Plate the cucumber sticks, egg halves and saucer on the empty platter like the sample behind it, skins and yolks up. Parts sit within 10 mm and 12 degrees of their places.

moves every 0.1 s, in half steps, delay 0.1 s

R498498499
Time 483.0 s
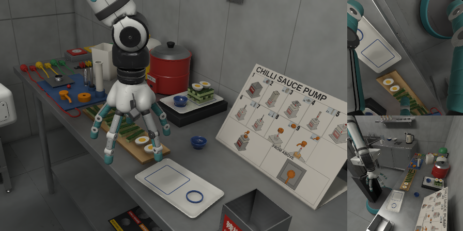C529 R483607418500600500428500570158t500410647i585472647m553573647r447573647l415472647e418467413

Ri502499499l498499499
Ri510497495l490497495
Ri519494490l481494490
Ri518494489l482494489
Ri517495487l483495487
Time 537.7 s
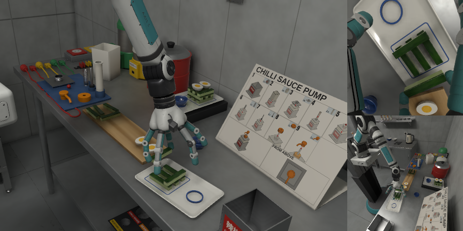C529 R511642449522595480430530565135t500423648i597468641m546560647r454560647l403469640e448495441

R523516462
R512520481
R504512491
R499504497
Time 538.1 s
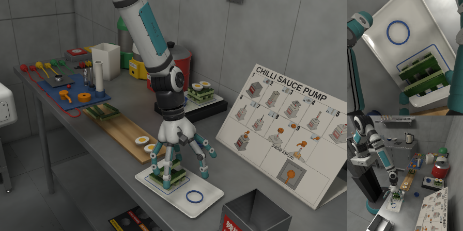C529 R516646442522595479430530565135t500423648i597468641m546560647r454560647l403469640e453498436

hold
hold
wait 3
R497496501
hold
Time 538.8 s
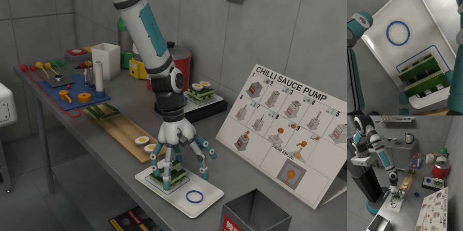C529 R516646442523595479430531565135t500423648i597468641m546560647r454560647l403469640e453499436

hold
hold
R496510499
R496522499500502500500
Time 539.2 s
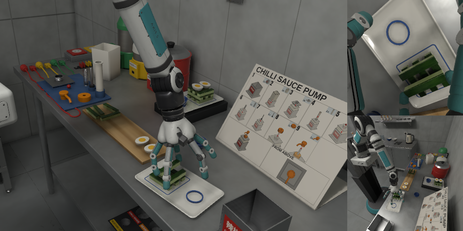C529 R516646442523595479430531565135t500423648i597468641m546560647r454560647l403469640e453499436

R498524499
R498518499
R498508499
hold
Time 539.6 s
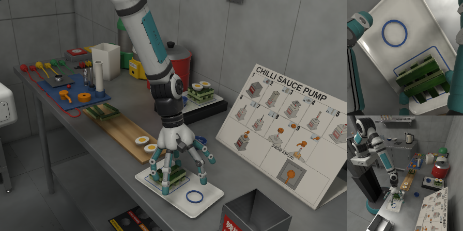C529 R516651442522595479431531565135t500423648i597468641m546560647r454560647l403469640e455502437

hold
Rm497499501
Rt500497500i504499497m499502501r501503501l496498498
R499496497t500491500i511497492m504508501r496509501l492497494
R499492497t500489499i512496491m505510500r494512500l489496492
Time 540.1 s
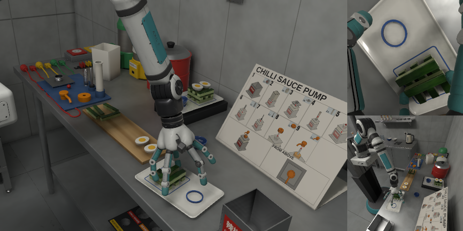C529 R516651442522595479431531565140t500421648i599468640m546562647r453562647l400468639e455502437

R498478499t500491499i510497492m506510499r495509499l490497492
R497466503t500495499i507498494
R488462515500506500500l495499496
R476468529500514500500l497499498
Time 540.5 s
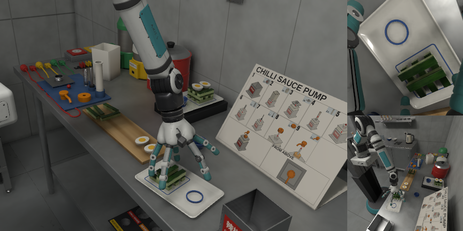C529 R516646443522595479431531566158t500410647i612464630m553573647r448573647l389464631e453499437

R467478545500528500500
R462486554500540500500
R458490557500544500500
R459492555500546500500
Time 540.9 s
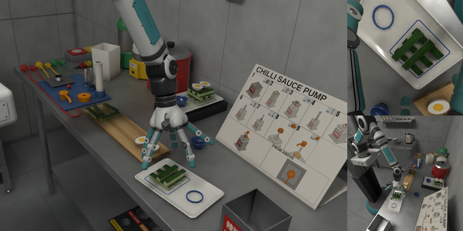C529 R508641453517595474449531580158t500410647i613464629m553573646r448573647l387464629e449496442

R460494553500548500500
R460494553500550500500
R463494552502548501500
R464496548501548503500
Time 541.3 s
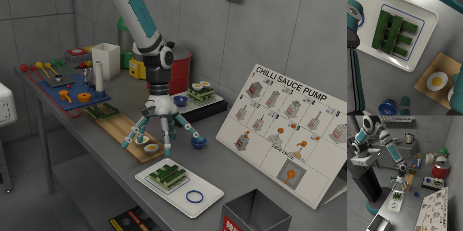C529 R499640465507595469483531593158t500410647i613464629m553573646r448573647l387464630e445498450

R465496546499548502500
R467494547500548500500
R467494547502548501500
R465496544502548501500
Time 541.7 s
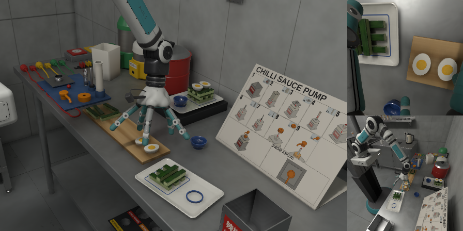C529 R491639476495595469518531593158t500410647i613464629m553573646r448573647l388464630e444500456

R468496543502548501500
R468494543502548501500
R468494543500548500500
R466496543500548500500
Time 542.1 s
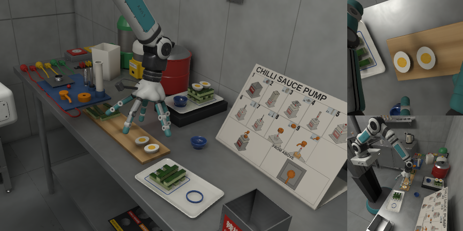C529 R483638487484595474551531580158t500410647i613464629m553573646r448573647l388464630e442502459

R468498543502548501500
R466498543502548501500
R466500543502548501500
R468500543502548501500
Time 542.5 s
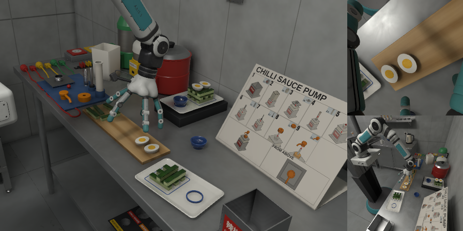C529 R475638497476595482577530556158t500410647i613464629m553573646r448573647l388464630e441503462

R468502543502548501500
R466502543502548501500
R466502543500548500500
R466502543500548500500
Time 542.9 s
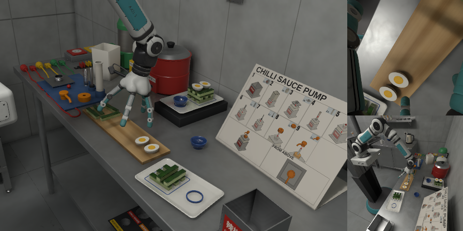C529 R468639508471595492592530523158t500410647i613464629m553573646r448573647l388464630e439503464

R464502544502548501500
R463502546502548501500
R465502546502548501500
R462502547502548501500
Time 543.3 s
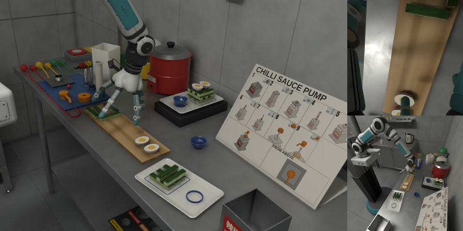C529 R460640519470595503594531488158t500410647i613464629m553573646r448573647l388464630e436503467

R462502547502548501500
R460504549500548500500
R458504552501548498500
R457504554503548499500
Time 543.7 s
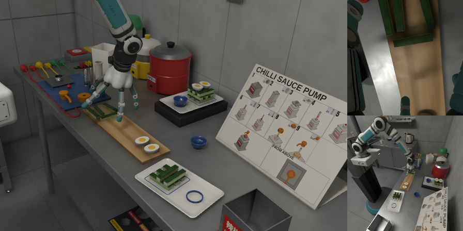C529 R451641531473595514583530454158t500410647i613464629m553573646r448573647l388464630e431502470

R461506551502544501500
R462508547502538501500
R466514543502524501500
R472520534500510500500
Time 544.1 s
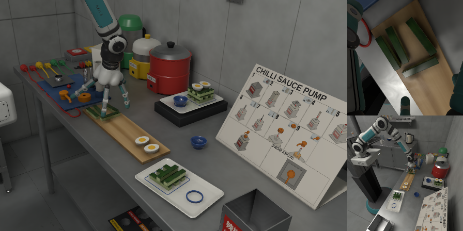C529 R442643543479595523565531430158t500410647i613464629m553573646r448573647l388464630e424502475

R486524520
R494522504
R501512496
hold
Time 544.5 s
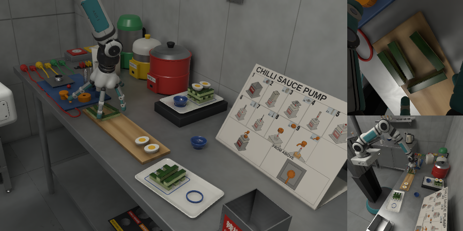C529 R440649547480595523563530429158t500410647i613464629m553573646r448573647l388464630e423507479

hold
R499498497
R499500497t500502500m499498500r501498500
R499512497t500506500m497495500r503496500
R499522497502502501500t500508500m495493500r504493500
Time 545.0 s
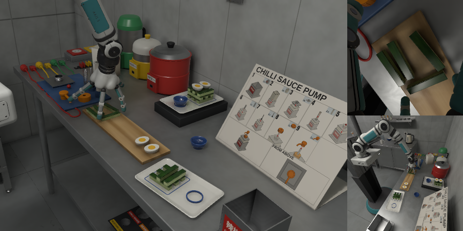C529 R440649547480595523563530429158t500410647i613464629m553573647r448572647l388464630e423507479

R499516497t500510500m494492500r505492500
Rt500510500m494492500r506492500
Rm497497500r503497500
Rt500496500i499500501m499500500r501501500
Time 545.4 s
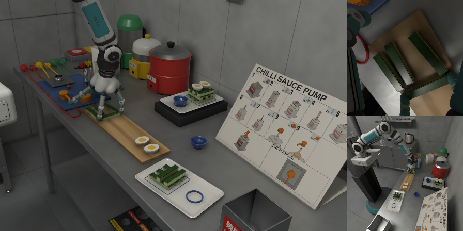C529 R439653547480595524563531428140t500423647i613464629m547563647r453563647l388464630e424510480

Rt500496501i496501504m498499501r502500501l503501502
R501494498i494502505r502499501l505501504
R501480498t500504501i494502505m496496501r504495501l505502504
R502464494t500504500i494502505l502501502
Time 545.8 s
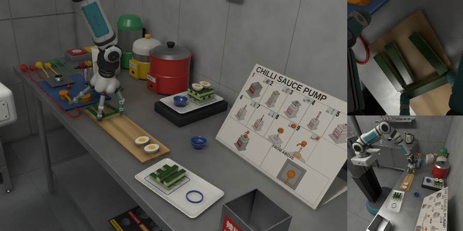C529 R439652547480595524562531428140t500421648i610464632m547562647r453563647l392465634e424510480

R511456477i494502505m496497500
R525458458500498500500i494502504l499499499
R541466434r504499500
R553476413500496500500i497501502
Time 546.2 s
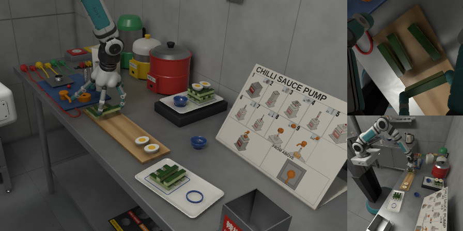C529 R442644542480595524563531429134t500425648i602467638m546559647r454559647l395466637e424503475

R561482399i497501502l501500500
R563484394498496499500l501501501
R563486394498494499500l503501502
R565488394500494500500l503501502
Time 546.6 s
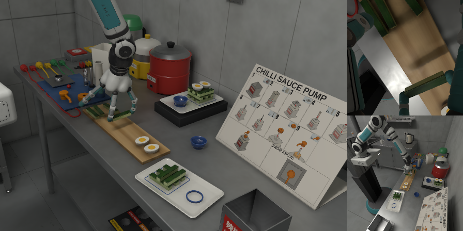C529 R455640522479595523565531430134t500425648i598468640m546559647r454559647l397466637e431496464

R566494393500496500500l502501501
R566502393498496499500l502501501
R566508393498494499500l502501501
R565508394l503501502
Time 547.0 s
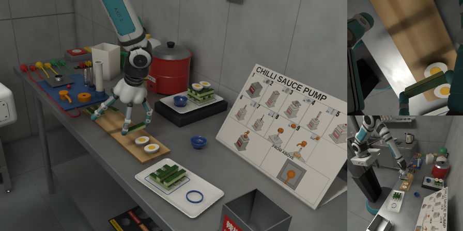C529 R470639498478595523567531433134t500425648i598468641m546559647r454559647l400467639e440493451

R560510401498496499500
R555510410498496499500
R548510422
R537512437500498500500
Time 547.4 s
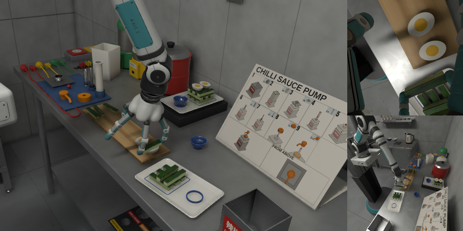C529 R484641476477595522570531435134t500425648i598468641m546559647r454559647l402468641e449495440

R522518459
R511520477
R504514491
hold
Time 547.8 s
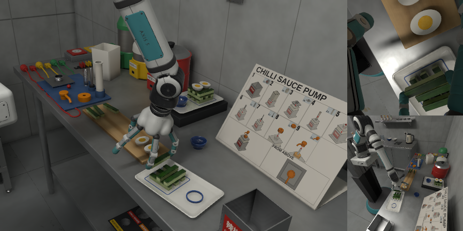C529 R490645466477595522570532436134t500425648i598468641m546559647r454559647l403468641e454499435

hold
hold
hold
R501508498
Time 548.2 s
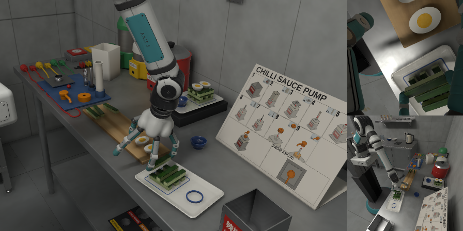C529 R490646466477595521570531436134t500425648i598468641m546559647r454559647l403468641e454499435

R499520497498500499500
R498522499
R498516499
R499508497
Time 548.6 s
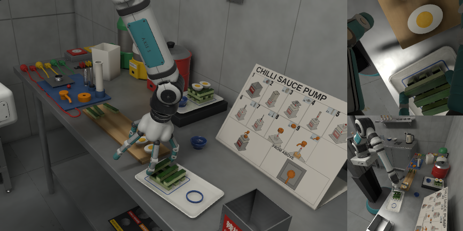C529 R490650466477595521570531436134t500425648i598468641m546559647r454559647l403468641e456502436

hold
hold
hold
Rt500498500i501499499m498501501r503501501l498499499
Rt500493500i507498495m501506501r499506501l493497495
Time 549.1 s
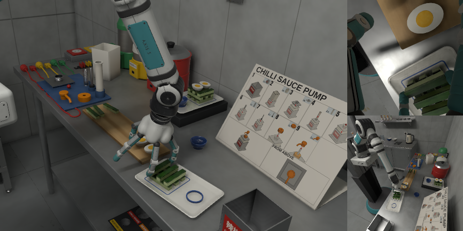C529 R490651466477595521570531436134t500425648i598468641m546559647r454559647l403468641e456503436

R498496499t500488499i512496491m505510500r495510500l488496491
R498492499t500488499i512496491m506510500r494510500l489496491
R498478499i508497493m505507499r495508499l491497492
R495464502i505498496r498504499
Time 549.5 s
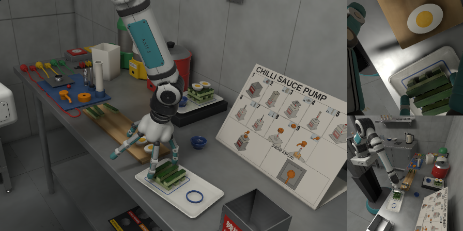C529 R490650466477595521570531436158t500411647i609464632m552571647r448571647l391464632e456502436

R481460516500492500500
R461464534500482500500
R440474554500470500500
R426482568500460500500
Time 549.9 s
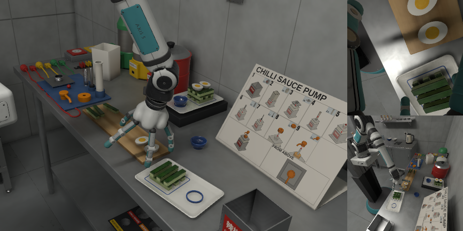C529 R484642471476595518576530443158t500410647i613463629m553572647r447573646l387463629e451496437

R420486574500454500500
R420488574500450500500
R420490572502448501500
R423492571501450503500
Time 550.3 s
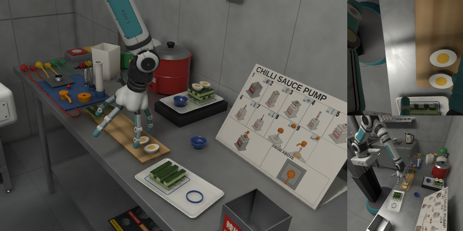C529 R466639488471595508592530474158t500410647i613463629m553572647r447573646l387463629e442493449

R426494570501450503500
R426498568500448500500
R424504567500450500500
R423506571502450501500
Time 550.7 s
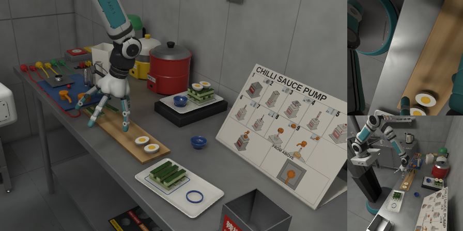C529 R449639503470595496595530511158t500410647i613463629m553572647r447573646l387463629e432494461

R420508572502450501500
R420510574500450500500
R421510570499454502500
R428512564501462503500
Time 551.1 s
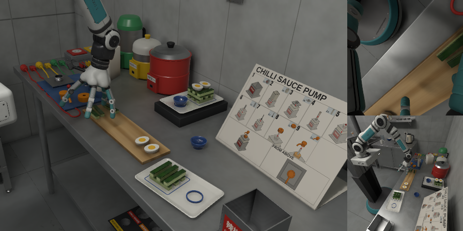C529 R432641520474595484583530547158t500410647i613463629m553572647r447573646l387463629e421499474

R444518551502474501500
R458524535502486501500
R478526517
R495524502
